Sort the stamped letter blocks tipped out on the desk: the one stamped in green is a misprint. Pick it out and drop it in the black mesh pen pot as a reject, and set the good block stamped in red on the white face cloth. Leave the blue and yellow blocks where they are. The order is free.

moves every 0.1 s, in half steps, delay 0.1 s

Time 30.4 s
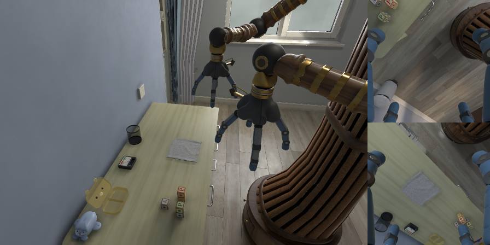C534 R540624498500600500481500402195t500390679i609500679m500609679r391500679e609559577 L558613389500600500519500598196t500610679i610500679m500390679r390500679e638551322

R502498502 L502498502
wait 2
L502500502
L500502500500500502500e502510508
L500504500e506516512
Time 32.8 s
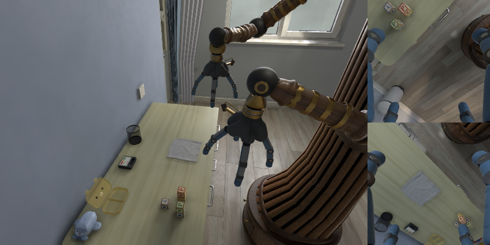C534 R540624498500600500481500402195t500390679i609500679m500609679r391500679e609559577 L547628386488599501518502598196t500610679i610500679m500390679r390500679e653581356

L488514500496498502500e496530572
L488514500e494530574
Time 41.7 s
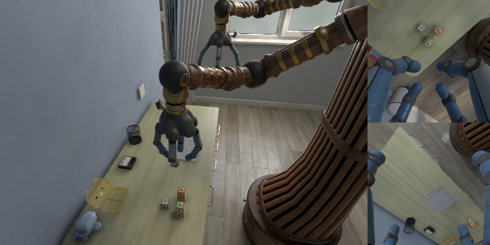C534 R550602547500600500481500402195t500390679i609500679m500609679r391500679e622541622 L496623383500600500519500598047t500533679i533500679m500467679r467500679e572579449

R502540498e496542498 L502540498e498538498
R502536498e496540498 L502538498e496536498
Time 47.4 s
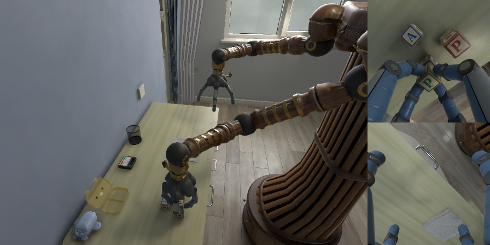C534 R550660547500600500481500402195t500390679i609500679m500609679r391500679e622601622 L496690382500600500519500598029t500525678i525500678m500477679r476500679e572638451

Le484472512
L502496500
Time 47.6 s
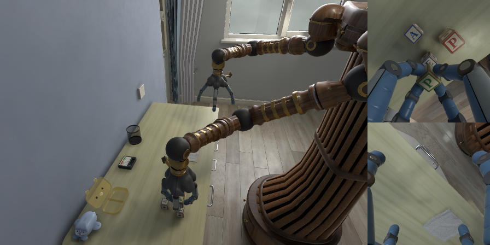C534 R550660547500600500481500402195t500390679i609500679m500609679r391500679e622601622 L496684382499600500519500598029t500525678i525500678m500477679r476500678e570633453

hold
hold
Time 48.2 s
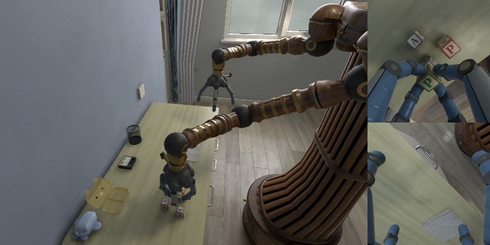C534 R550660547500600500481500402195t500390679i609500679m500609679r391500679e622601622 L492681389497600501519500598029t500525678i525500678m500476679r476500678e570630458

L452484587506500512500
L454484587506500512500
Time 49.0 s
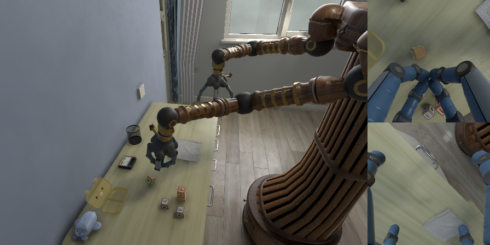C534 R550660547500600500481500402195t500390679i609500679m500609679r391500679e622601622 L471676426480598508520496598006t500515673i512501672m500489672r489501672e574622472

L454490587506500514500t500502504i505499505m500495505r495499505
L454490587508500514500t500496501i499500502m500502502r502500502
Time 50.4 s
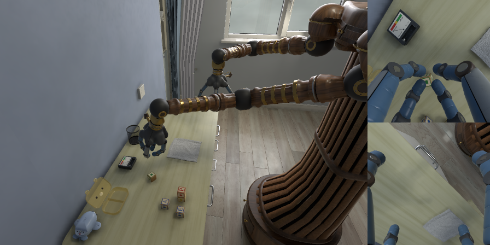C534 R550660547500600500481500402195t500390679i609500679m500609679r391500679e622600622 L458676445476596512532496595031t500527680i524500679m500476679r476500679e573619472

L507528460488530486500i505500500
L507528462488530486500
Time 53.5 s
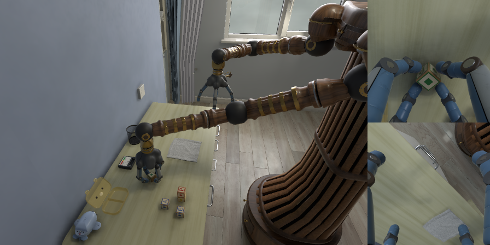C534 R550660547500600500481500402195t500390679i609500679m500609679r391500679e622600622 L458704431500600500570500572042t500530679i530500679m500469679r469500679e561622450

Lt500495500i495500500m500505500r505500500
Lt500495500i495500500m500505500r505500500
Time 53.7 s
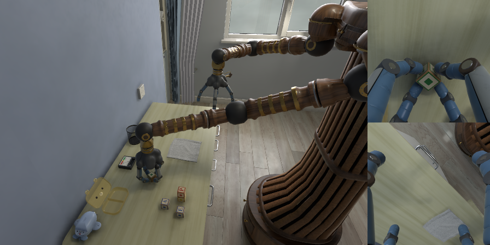C534 R550660547500600500481500402195t500390679i609500679m500609679r391500679e622600622 L458704431500600500570500572037t500528679i528500679m500471679r472500679e561622450

Lt500495500i494500500m500505500r505500500
Lt500498499i496500498m500504498r504500498
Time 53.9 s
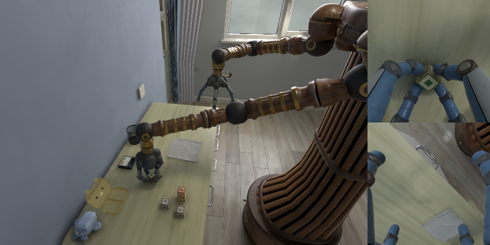C534 R550660547500600500481500402195t500390679i609500679m500609679r391500679e622600622 L458703431500600500570500572031t500524680i525500680m500474680r474500680e561622450

Lt500494496i490500494m500510494r510500494
Lt500489494i483500491m500517491r516500491
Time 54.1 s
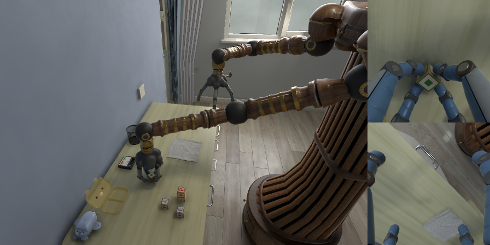C534 R550660547500600500481500402195t500390679i609500679m500609679r391500679e622600622 L458703431500600500570500572031t500524679i525500680m500474679r475500679e561622450

L502488498t500488493i482500490m500517491r517500491
L502470498
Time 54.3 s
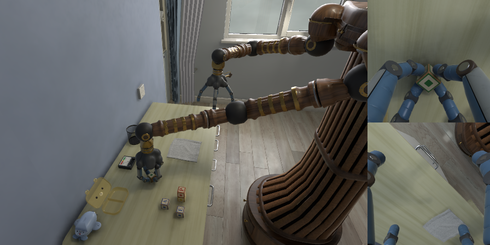C534 R550660547500600500481500402195t500390679i609500679m500609679r391500679e622600622 L458703431500600500570500572029t500524678i524500679m500475678r476500678e561622450

L502454498t500489494i483500491
L504444498
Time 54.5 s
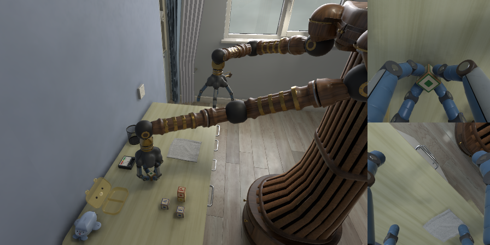C534 R550660547500600500481500402195t500390679i609500679m500609679r391500679e622600622 L458699431500600500570500572029t500523678i524500678m500475678r476500678e561622451

L502452498
L502476500
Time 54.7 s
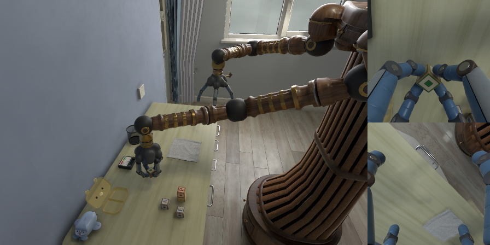C534 R550660547500600500481500402195t500390679i609500679m500609679r391500679e622600622 L458693431499600500570500572029t500523678i524500678m500475678r476500678e561621453

hold
hold
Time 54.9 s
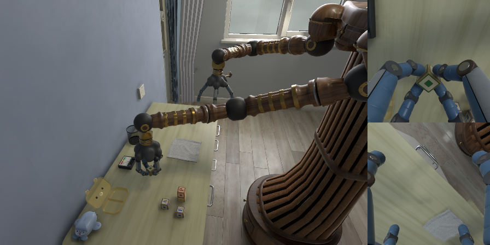C534 R550660547500600500481500402195t500390679i609500679m500609679r391500679e622600622 L458692431500600500570500572029t500523678i524500678m500475678r476500678e561620453

hold
L494484518502500504500
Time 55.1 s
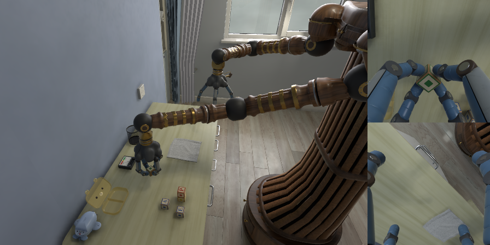C534 R550660547500600500481500402195t500390679i609500679m500609679r391500679e622600622 L458692431500600500570500572029t500523678i524500678m500475678r476500678e561620453

L485470540506500510500
L476464563508500516500
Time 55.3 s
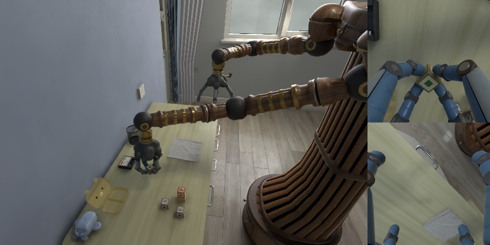C534 R550660547500600500481500402195t500390679i609500679m500609679r391500679e622600622 L457690434498600501570501572029t500523678i524500678m500475678r476500678e561619454

L468466579508500518500e507480532
L464466587507500520500e507476534
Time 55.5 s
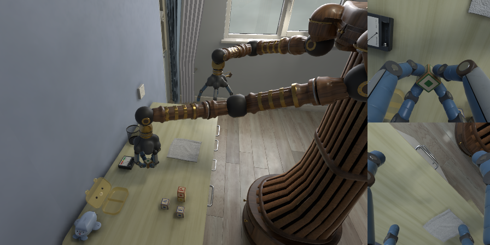C534 R550660547500600500481500402195t500390679i609500679m500609679r391500679e622600622 L454686442491600504569503572029t500523678i524500678m500475678r476500678e563618457

L464468587509500520500
L464470587509500522500
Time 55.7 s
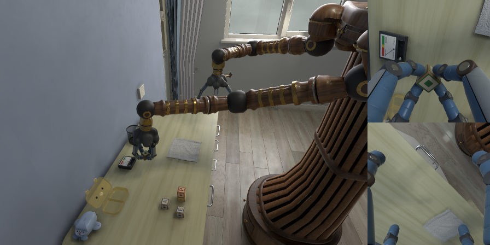C534 R550660547500600500481500402195t500390679i609500679m500609679r391500679e622600622 L449683452484598507569506572029t500523678i524500678m500475678r476500678e564616462

L464472587509500522500
L464474589509500522500
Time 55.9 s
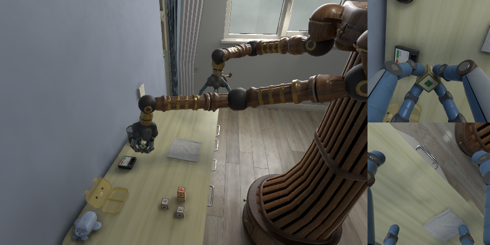C534 R550660547500600500481500402195t500390679i609500679m500609679r391500679e622600622 L444680462476597510568509572029t500523678i524500678m500475678r476500678e565614465

L464476589509500520500
L464478589509502520500
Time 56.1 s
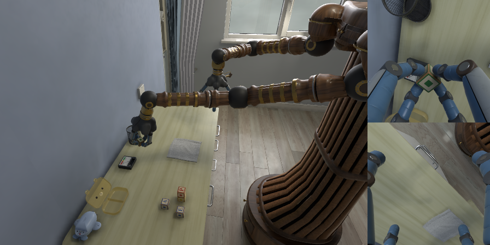C534 R550660547500600500481500402195t500390679i609500679m500609679r391500679e622600622 L440677472469594513567512573029t500523678i524500678m500475678r476500678e566613468

L464480589509502522500e500482512
L464482589509500522500e498482510
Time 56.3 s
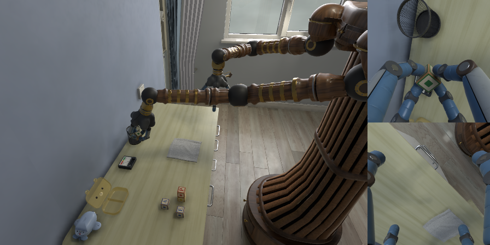C534 R550660547500600500481500402195t500390679i609500679m500609679r391500679e622600622 L435675482463591516567515573029t500523678i524500678m500475678r476500678e567612470

L464484589509500522500e494484502
L468494579509500522500
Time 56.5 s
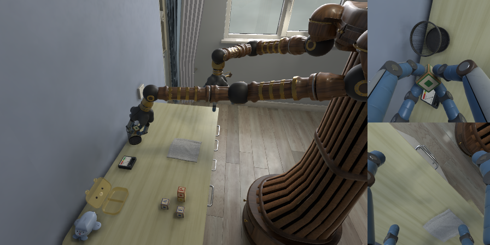C534 R550660547500600500481500402195t500390679i609500679m500609679r391500679e622600622 L431673493456588519566517573029t500523678i524500678m500475678r476500678e567609472

L472500567509500522500
L481510546508500516500
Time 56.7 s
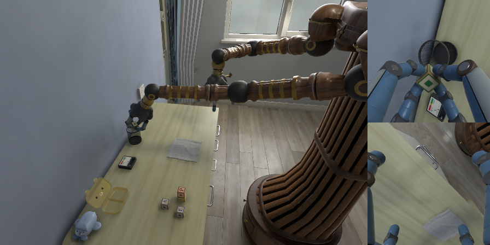C534 R550660547500600500481500402195t500390679i609500679m500609679r391500679e622600622 L427672502449583521564520574029t500523678i524500678m500475678r476500678e567608472

L491514524506500510500
L498510506
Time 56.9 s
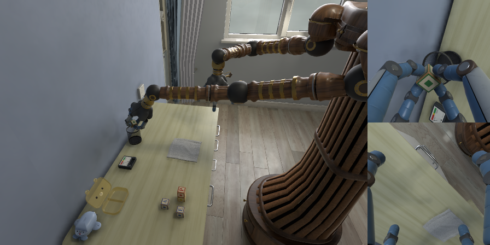C534 R550660547500600500481500402195t500390679i609500679m500609679r391500679e622600622 L424674506445580523563522575029t500523678i524500678m500475678r476500678e566609471

hold
hold
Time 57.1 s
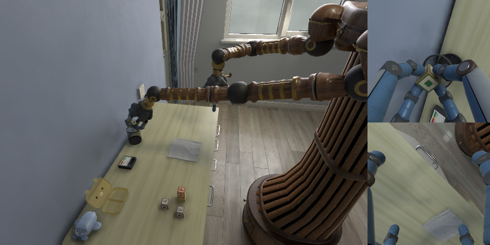C534 R550660547500600500481500402195t500390679i609500679m500609679r391500679e622600622 L424675507444579524563522575029t500523678i524500678m500475678r476500678e567609471

hold
hold
hold
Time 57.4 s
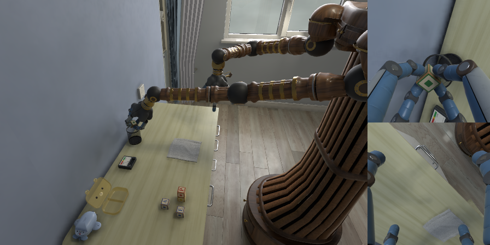C534 R550660547500600500481500402195t500390679i609500679m500609679r391500679e622600622 L424675507444579524563522575029t500523678i524500678m500475678r476500678e567610471

hold
L504496494
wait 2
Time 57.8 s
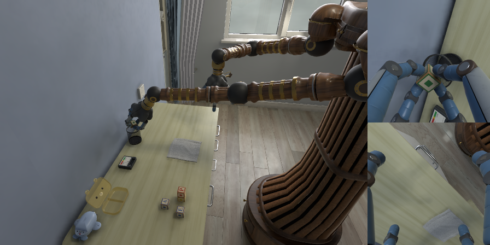C534 R550660547500600500481500402195t500390679i609500679m500609679r391500679e622600622 L424675507444579524563522575029t500523678i524500678m500475678r476500678e567610471

hold
L504500498t500495497i491500496m500509496r509500496
L504502498t500499500i499500500m500501500r501500500
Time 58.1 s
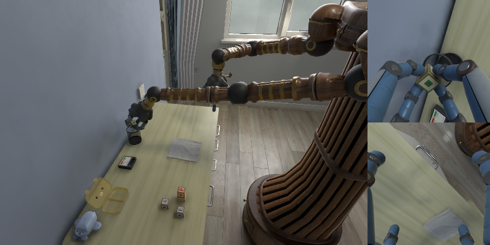C534 R550660547500600500481500402195t500390679i609500679m500609679r391500679e622600622 L424675507444579524563522575029t500523678i524500678m500475678r476500678e567610471

Lt500501500i501500500m500499500r499500500
L502500496t500501500i501500500m500498500r498500500
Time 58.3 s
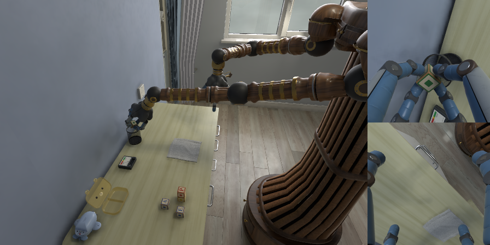C534 R550660547500600500481500402195t500390679i609500679m500609679r391500679e622600622 L424675507444579524563522575030t500524678i524500679m500475679r475500679e567610471

L502498496t500502499i502500499m500498499r498500499
L504492494t500502499i502500499m500498499r498500499
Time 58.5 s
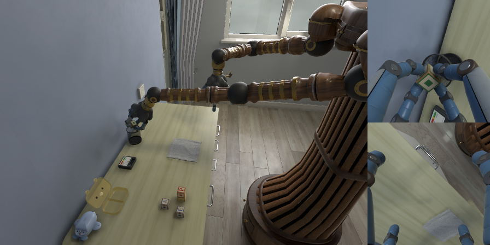C534 R550660547500600500481500402195t500390679i609500679m500609679r391500679e622600622 L424676507444579524563522575033t500525679i526500679m500473679r474500679e567610471

L510480486t500509500i509500500m500492500r492500500
L521472473t500510501i510500501m500491501r491500501
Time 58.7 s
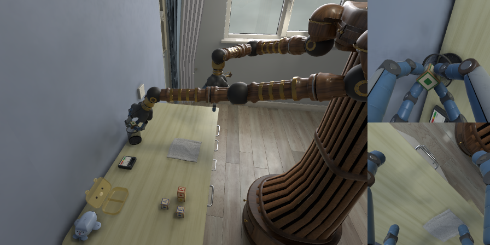C534 R550660547500600500481500402195t500390679i609500679m500609679r391500679e622600622 L424675507444579524563522575035t500527678i527500678m500472678r473500678e567610471

L537470449500498498500
L552472427498494492500i504500500
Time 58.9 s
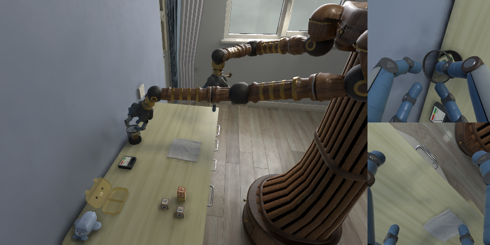C534 R550660547500600500481500402195t500390679i609500679m500609679r391500679e622600622 L426672504444579524563522575047t500533678i533500679m500467678r467500678e570612474

L558482415498490488500e529518523
L558488411498486484500
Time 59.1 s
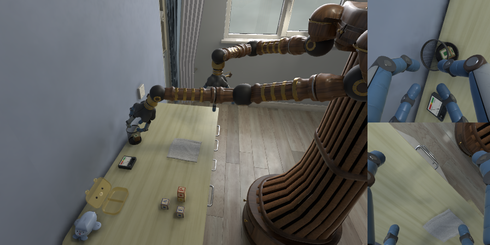C534 R551660547500600500481500402195t500390679i609500679m500609679r391500679e622601622 L433669494446581522561520577053t500536679i536500679m500464679r464500679e577617479

L560494411496486482500
L558496413496486482500
